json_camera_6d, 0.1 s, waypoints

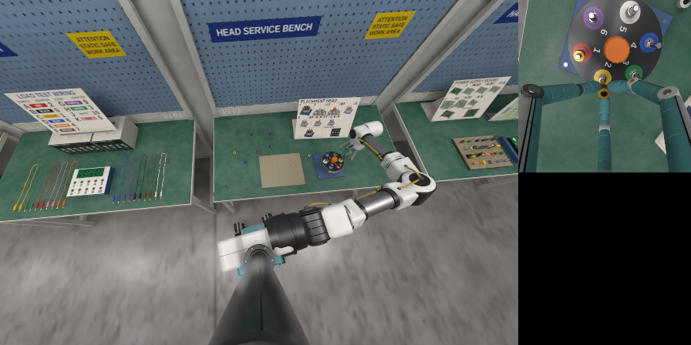R 561 -110 1136, 0 36 93, 5 -93 36, 10, tips 0 -12 198, 9 5 199, -10 6 199. Base. Camera 1180, -1 -36 -93
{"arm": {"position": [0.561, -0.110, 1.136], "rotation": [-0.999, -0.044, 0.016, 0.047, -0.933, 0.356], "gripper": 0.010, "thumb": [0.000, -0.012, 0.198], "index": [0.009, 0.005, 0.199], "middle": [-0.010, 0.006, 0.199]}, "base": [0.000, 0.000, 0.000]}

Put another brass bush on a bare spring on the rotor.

{"arm": {"position": [0.563, -0.107, 1.144], "rotation": [-0.999, -0.043, 0.020, 0.047, -0.934, 0.355], "gripper": 0.000, "thumb": [0.000, -0.006, 0.196], "index": [-0.002, 0.002, 0.196], "middle": [0.002, 0.002, 0.195]}, "base": [0.000, 0.000, 0.000]}
